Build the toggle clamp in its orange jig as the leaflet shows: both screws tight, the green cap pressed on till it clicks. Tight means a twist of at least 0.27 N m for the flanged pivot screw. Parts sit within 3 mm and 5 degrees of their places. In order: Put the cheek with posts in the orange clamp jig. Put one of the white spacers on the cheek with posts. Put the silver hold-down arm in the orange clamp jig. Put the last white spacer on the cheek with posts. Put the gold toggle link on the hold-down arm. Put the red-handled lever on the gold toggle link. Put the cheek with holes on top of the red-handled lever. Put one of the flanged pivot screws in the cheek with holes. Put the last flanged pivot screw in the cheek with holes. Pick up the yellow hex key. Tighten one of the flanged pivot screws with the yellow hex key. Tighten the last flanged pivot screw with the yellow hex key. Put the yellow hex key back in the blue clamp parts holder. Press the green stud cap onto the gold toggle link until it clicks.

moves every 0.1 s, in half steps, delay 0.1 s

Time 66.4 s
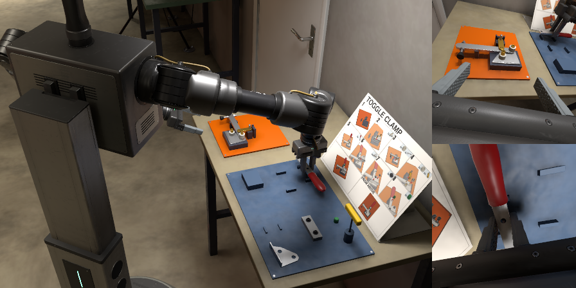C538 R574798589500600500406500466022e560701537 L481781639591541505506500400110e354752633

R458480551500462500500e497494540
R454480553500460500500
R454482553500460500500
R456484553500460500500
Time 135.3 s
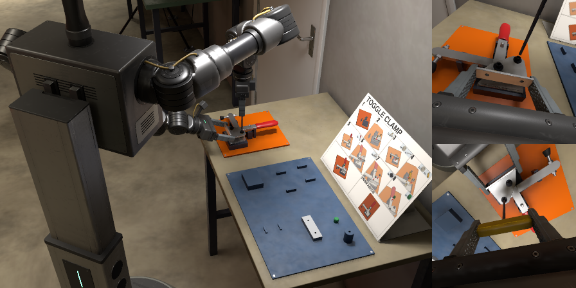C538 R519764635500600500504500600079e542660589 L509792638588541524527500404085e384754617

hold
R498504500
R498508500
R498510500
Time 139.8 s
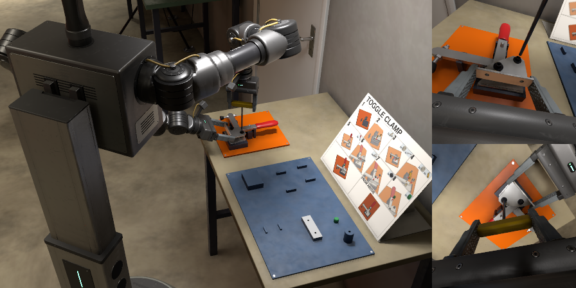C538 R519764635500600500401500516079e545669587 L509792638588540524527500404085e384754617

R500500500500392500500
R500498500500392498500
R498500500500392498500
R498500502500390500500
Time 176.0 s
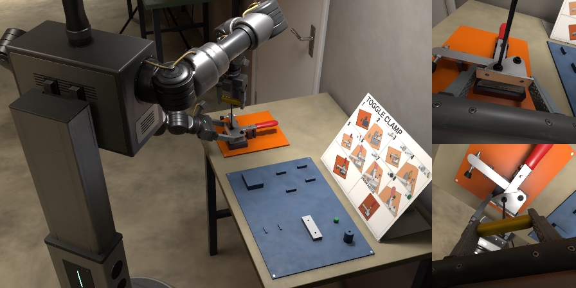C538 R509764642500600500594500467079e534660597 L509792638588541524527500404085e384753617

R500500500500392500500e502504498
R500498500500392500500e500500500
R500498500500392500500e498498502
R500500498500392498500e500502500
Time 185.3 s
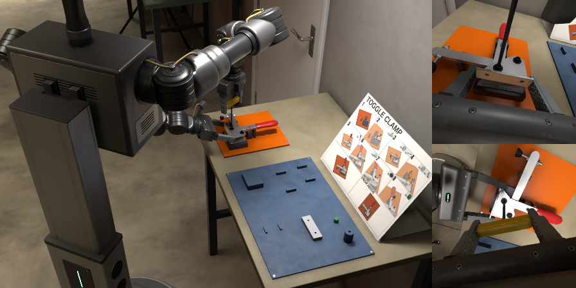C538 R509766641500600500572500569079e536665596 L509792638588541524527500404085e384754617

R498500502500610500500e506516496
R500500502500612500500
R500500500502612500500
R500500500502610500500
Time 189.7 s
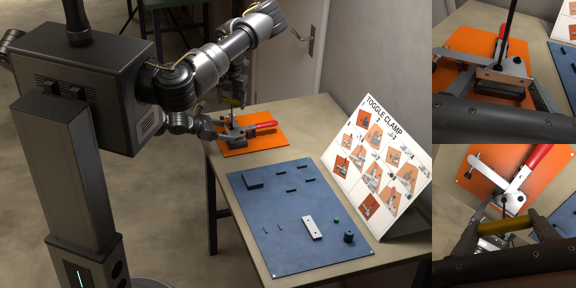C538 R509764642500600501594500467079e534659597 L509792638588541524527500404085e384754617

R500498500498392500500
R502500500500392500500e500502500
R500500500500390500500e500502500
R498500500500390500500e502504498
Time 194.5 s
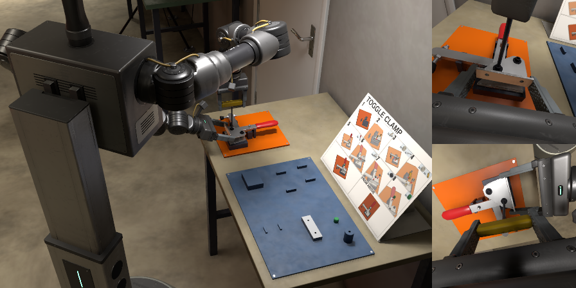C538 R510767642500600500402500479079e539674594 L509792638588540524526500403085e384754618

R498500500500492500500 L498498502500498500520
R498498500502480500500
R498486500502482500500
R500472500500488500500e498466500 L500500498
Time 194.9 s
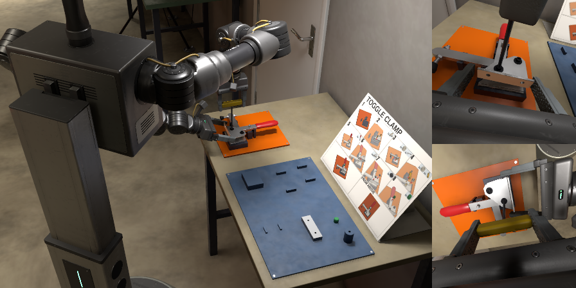C538 R510767641500600501405501470079e539674594 L508792639588541525527500404103e384754618

R500464500500494500500e494452504
R500464500500494500500e500460498
R502470494500494500500e505474492
R509474485498492500500
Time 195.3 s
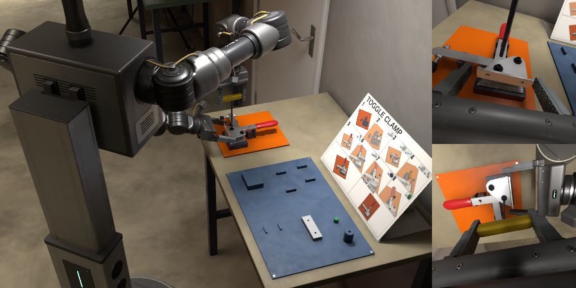C538 R510760642500600501406501465079e539666594 L508792638588540525527500404105e384754618

R523484466498488500500
R538488445500482500500 L498498500
R552496423500476500500 L486494495
R559498410500472500500 L471490490
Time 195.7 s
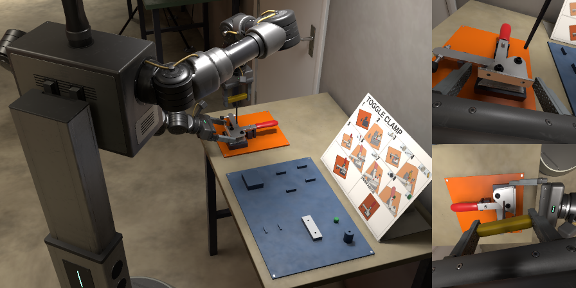C538 R515756633501600501410501456079e544663587 L508792639588541525527500404105e384754618

R561500406500470500500 L457484489500502500500
R561502404498468500500e553494402 L444480492500506500500
R563504404498468500500e545498399 L436476499500512500500
R563504406498470500500e539500397 L433474507500518500500
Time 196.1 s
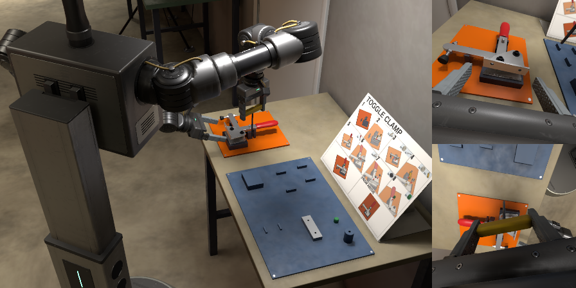C538 R529757613500600501423501436079e556663568 L498788636588541522524500403105e374756620

R563506404500470500500e534504388 L433474513500520500500
R563506406500470500500 L437474514500522500500
R563508404498468500500 L449478510498518500500
R565508404498468498500 L463482509498514498500
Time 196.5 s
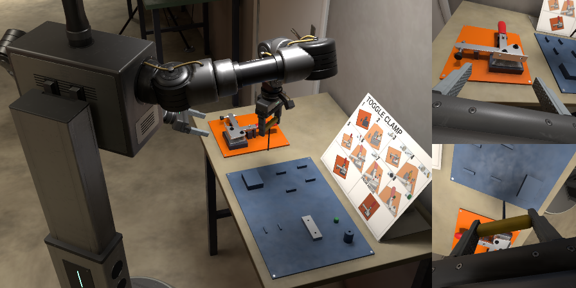C538 R542758593500600501439500421079e563663545 L484783639591541510510501401105e359754629

R563508406500470498500 L482492505
R563508404500470500500
R565508404500468500500
R565510404500468498500
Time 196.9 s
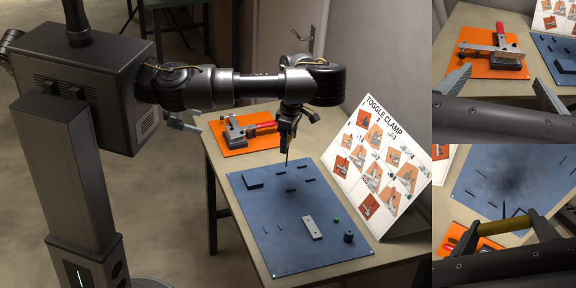C538 R556760573500600501458501409079e565668520 L481781640591540506506500400105e354752633

R563510404498468498500
R563510406498468498500
R563510408500470498500
R563512406500470500500
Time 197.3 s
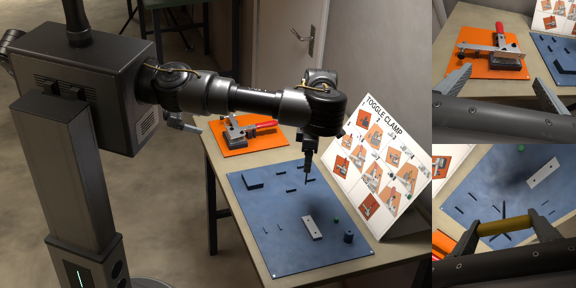C538 R569762553500600501481501402079e561673499 L481781640591540506506500400105e354752633

R563514404500468500500
R563514406498468498500e476506448
R563514408498468498500e481496461
R563514410498470498500
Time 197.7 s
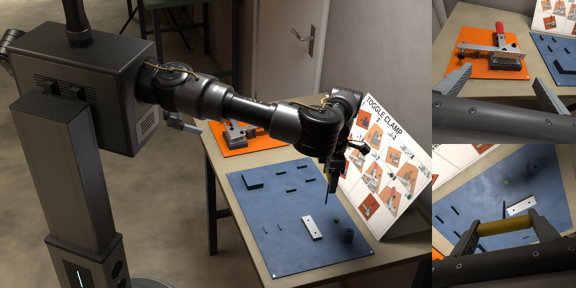C538 R583765533500600501503501400079e555677485 L481781640591540506506500400105e354752633

R558516416500472498500
R551516425500474498500
R538516445500480498500
R525516464500486498500
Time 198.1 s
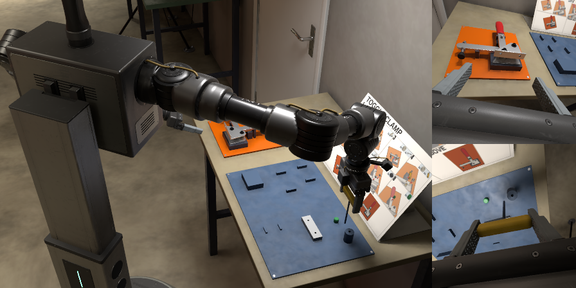C538 R594769516500600501523501403079e552676480 L481781640591540506506500400105e354752633

R511510485
hold
hold
hold
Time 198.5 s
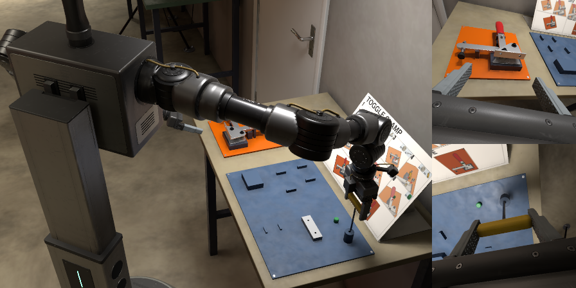C538 R597770513500600501527501404079e552676480 L481782640591540506506500400105e354752633

hold
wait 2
R500498502
hold
hold
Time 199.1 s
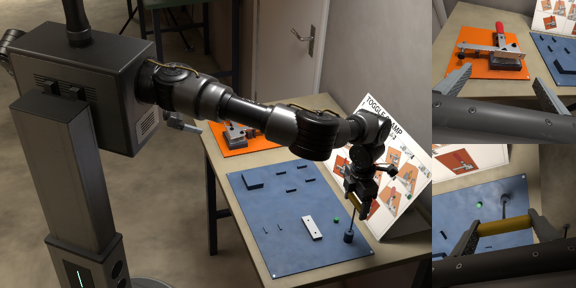C538 R597770513500600501527501404079e552676480 L481781640591540506506500400105e354752633

R500500500
hold
R498502500498498500500
R494506498498498502500
R494508496498500502500
R496512496
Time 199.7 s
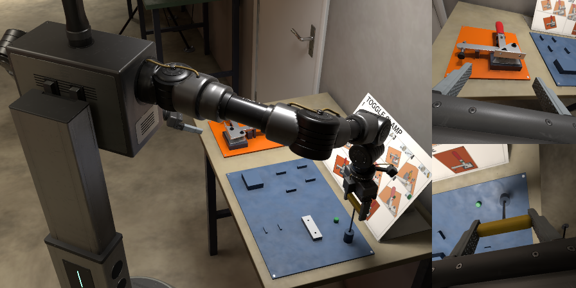C538 R596771513500600500528500404079e552676480 L481781640591540506506500400105e354752633

R498516498
R498520500
R500524500
R500528500
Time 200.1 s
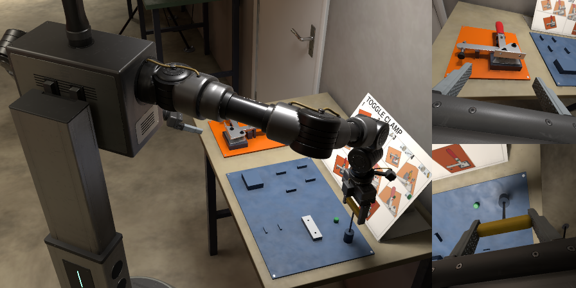C538 R596775513500600500527500404079e553676481 L481781640591540506506500400105e354752633

R500528500
R498524500
R498516500
hold
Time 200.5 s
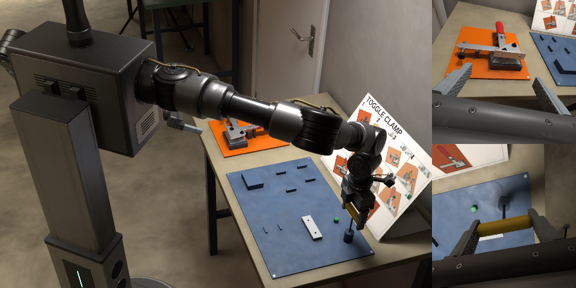C538 R596781513500600500527500404079e554676484 L481782640591540506506500400105e354752633

hold
hold
R500500500500500500523
hold
hold
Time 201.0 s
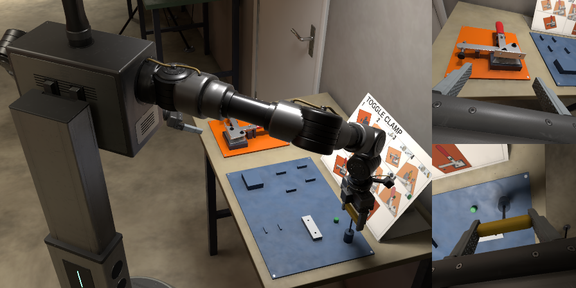C538 R596781513500600500527500404079e554676484 L481781640591540506506500400105e354752633

hold
hold
hold
R498490500
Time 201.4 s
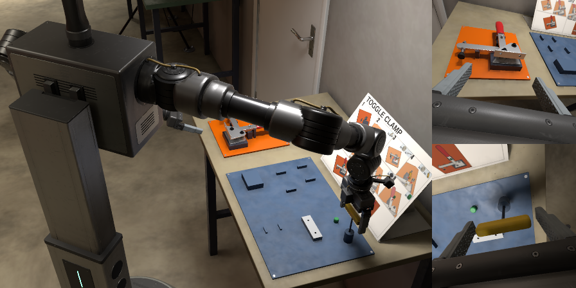C538 R596781513500600500527500404102e554676484 L481781640591540506506500400105e354752633

R498474500
R500460500
R500454500
R500456502500504496500e486504477
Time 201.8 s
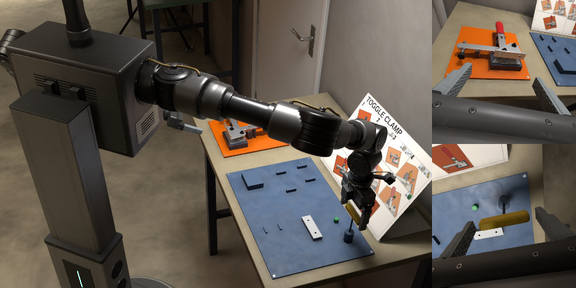C538 R596777513500600500527500404102e553676482 L481782640591540506506500400105e354752633

R498458506503510488500
R491458517503516482500
R480456531504522476500
R473466544504524472460
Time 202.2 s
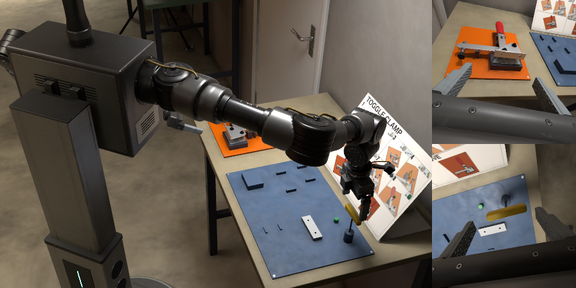C538 R595768514507600501521499402102e549677475 L481782640591540506506500400105e354752633

R466486552504524472460
R466506556502524472460
R470524554500526470460
R476540548500526472460
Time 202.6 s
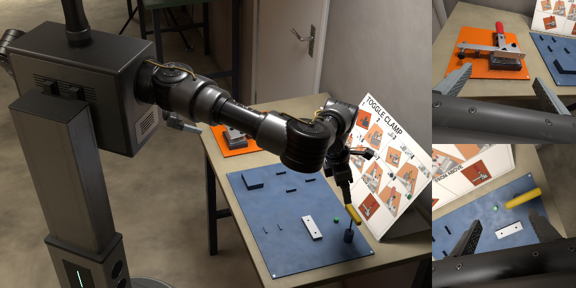C538 R589764524528596500503499400072e547677472 L481781640591540506506500400105e354752633

R483550541498526472467
R490558529496526470500
R499562520496524470500
R503566510494524472500
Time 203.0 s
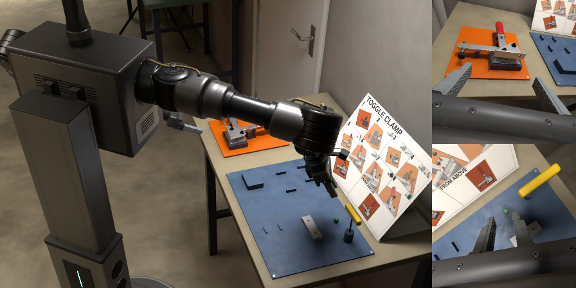C538 R585774533548588491484499401029e556677488 L481781640591540506506500400105e354752633

R510566503492526473500e533548635
R514564499492526473500e519566622
R513558493492522477500e502570606
R515546491491518479500
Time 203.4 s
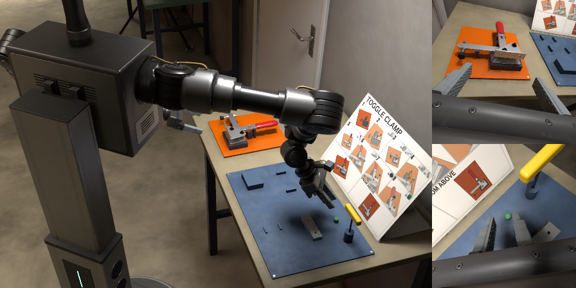C538 R587788534561576477466499406029e563685515 L481782640591540506506500400105e354752633

R513530491493514485500
R506518494497508492500
R502506496498504496500
hold
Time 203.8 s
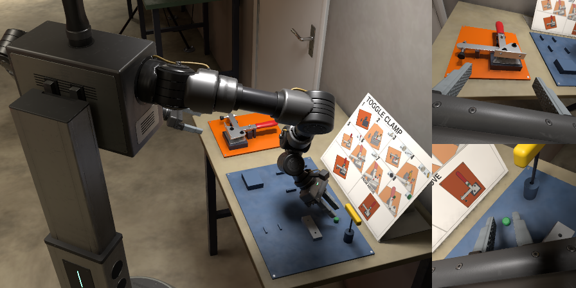C538 R590795533567567468457500410029e562695528 L481782640591540506506500400105e354752633

hold
hold
R506514498
R512528495502502500500
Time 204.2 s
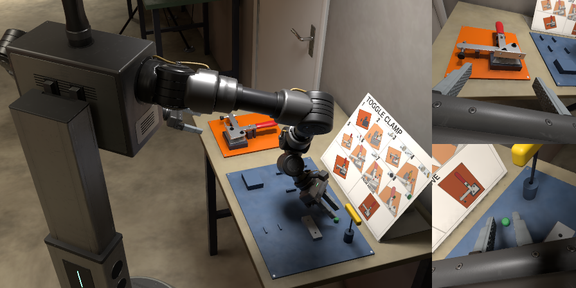C538 R590796532567567467456500410029e562696529 L481781640591540506506500400105e354752633

R513534493
R508528495
R504516498
hold
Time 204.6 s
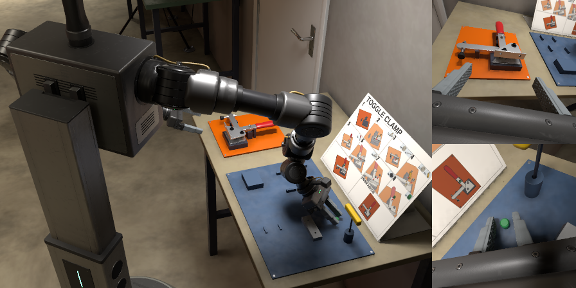C538 R592802531567567467455500411029e562698530 L481781640591540506506500400105e354752633

hold
R500498500500500502478
hold
R500500500500500500500
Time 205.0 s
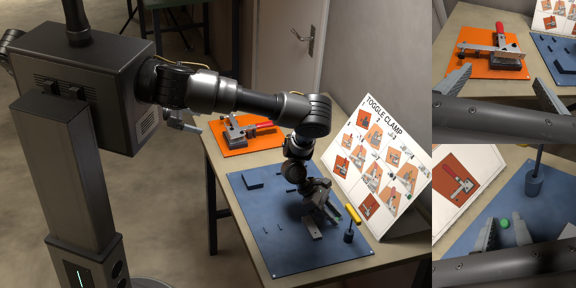C538 R592802531566567467455500411027e561699530 L481781640591540506506500400105e354752633

hold
hold
hold
R500498500
R498488504500498500500
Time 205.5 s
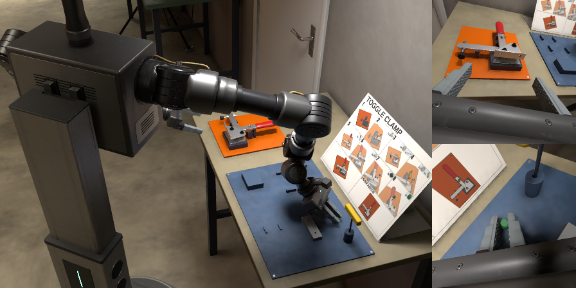C538 R592802531566567467455500411015e561699530 L481781640591540506506500400105e354752633

R495478512500496500500
R484474529500492500500
R472476550500486500500
R461478573500480500500e496502552
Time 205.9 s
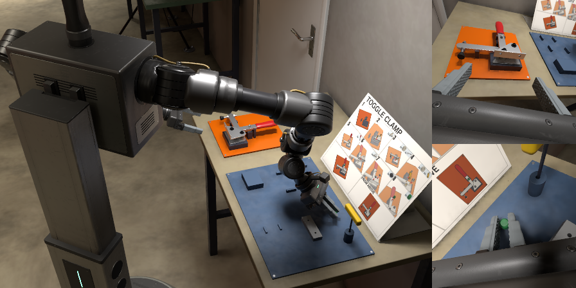C538 R590798535567567470459500409015e562697529 L481781639591540506506500400105e354752633

R453478593500476498500e493510570
R449478603500476498500
R445482602498476500500e481508603
R444482604498474500500e470488634
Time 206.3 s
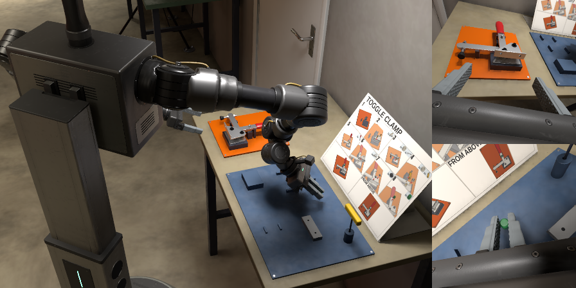C538 R580794554572568482476500403015e561698541 L481782640591540506506500400105e354752633

R447480602500474498500e460476645
R444482604500474498500e452476637
R445484602498474500500e445480618
R445484602500474500500e445480602
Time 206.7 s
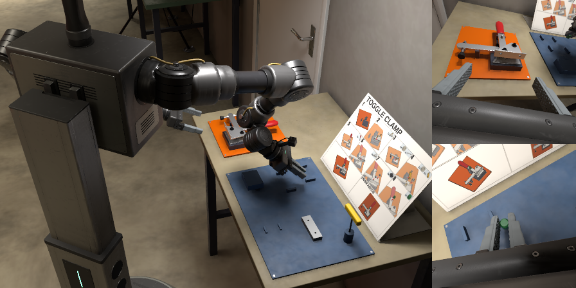C538 R568790576574567497495500400015e553695569 L481782640591540506506500400105e354752633

R445486600500474500500e446484586
R445488600500474500500e447486574
R442486604500474500500
R442488604500474500500
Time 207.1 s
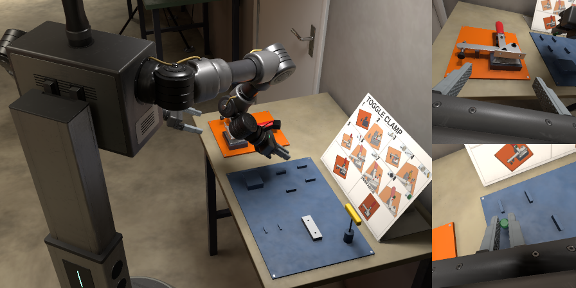C538 R557787598573567510514500401015e541691588 L481781640591540506506500400105e354752633

R442488604500474500500
R442490604502474500500
R440490604502472500500e457486541
R441492602502472500500e457484539
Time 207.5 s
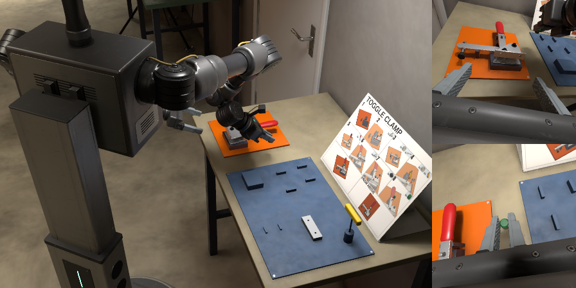C538 R544785620570567524532500405015e532689599 L481781640591540506506500400105e354752633

R443492600500474500500
R447496594500476500500
R452500583500478500500e479502515
R466506560502484502500e496514500
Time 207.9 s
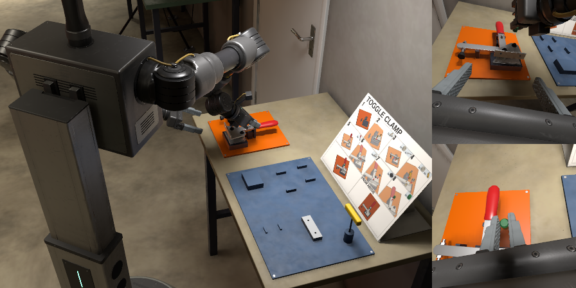C538 R532784641565567536549500413015e523687606 L481781640591540506506500400105e354752633

R479510537502488502500e507520490
R491508517e507514492
hold
hold
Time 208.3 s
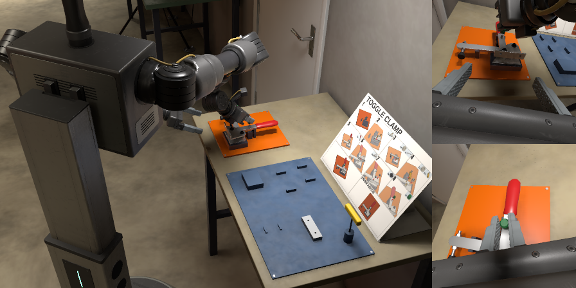C538 R528785648562567541555501417015e522690606 L481781640591540506506500400105e354752633

hold
hold
hold
R502500496
hold
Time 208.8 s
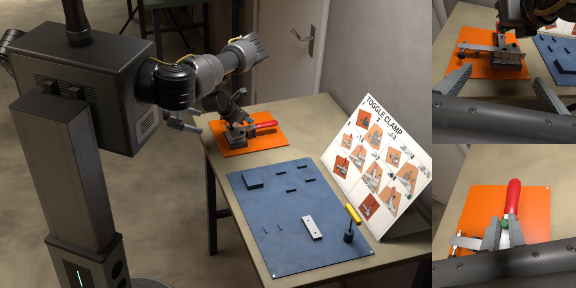C538 R528785648562567541555501417015e522690606 L481781640591540506506500400105e354752633

hold
hold
R498504500
R498510502498500498500
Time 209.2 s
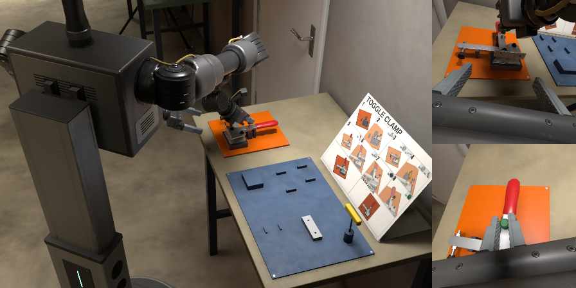C538 R528785647562567541555501417015e523690605 L481781640591540506506500400105e354752633

R500512502
R500510502e505518492
R500510500e511520487
R500512498e511518489
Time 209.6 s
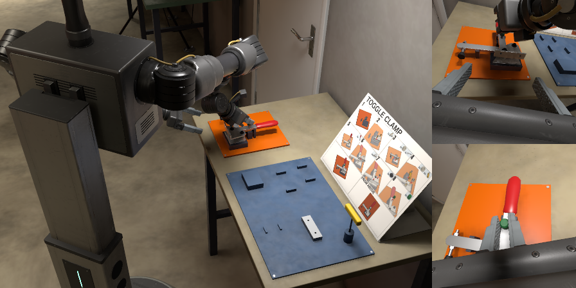C538 R528788648562567541555499417015e522692605 L481781640591540506506500400105e354752633

R500516498
R500522498
R500520502
R500518500e505516492
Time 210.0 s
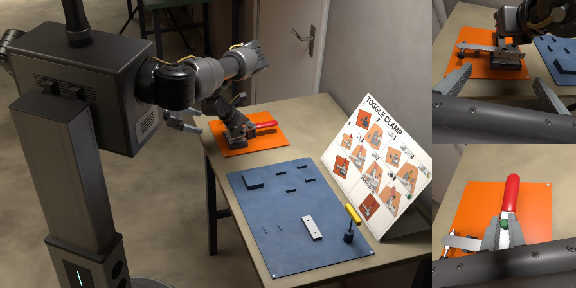C538 R528790647563566541555499417015e523696604 L481781639591540506506500400105e354752633

R500518500e507516490
R498518502
R498512502
R498506502e509504493 L502502504
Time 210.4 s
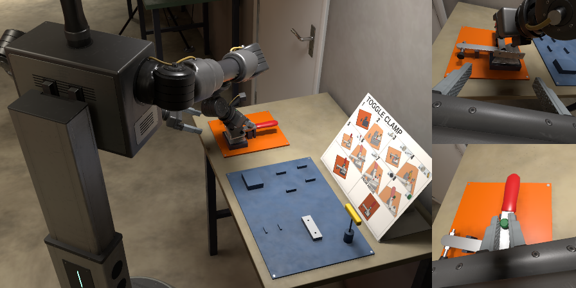C538 R528790647563565541555499416015e523697603 L481781639591540506506500400105e354752633

R498500502
R498496502
hold
R500494500
